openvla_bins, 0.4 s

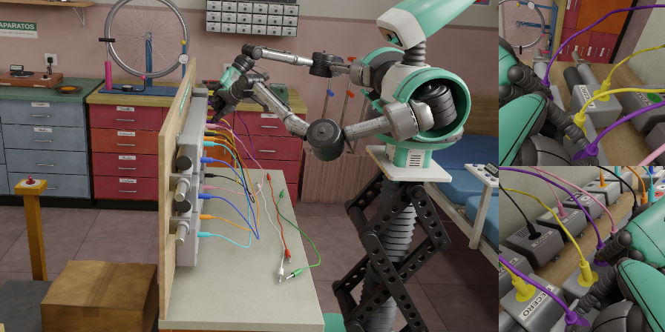R -124 -231 1755, -72 51 47, -2 66 -75, 1, tips 16 35 125, 17 57 126, 7 45 63, -10 43 56, -22 42 51. L -122 -158 1662, -69 68 24, 4 36 -93, 1, tips 18 -36 124, 16 -58 125, 7 -45 62, -10 -43 56, -22 -42 51. Base. Camera 1590, 6 -93 -36

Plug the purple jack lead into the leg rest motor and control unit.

126 132 129 128 128 128 0 125 94 145 122 160 147 128 128 128 128 128 128 128 128 128 126 131 129 128 128 127 0 127 159 144 122 99 145 128 128 128 128 128 128 128 128 128 128 128 128
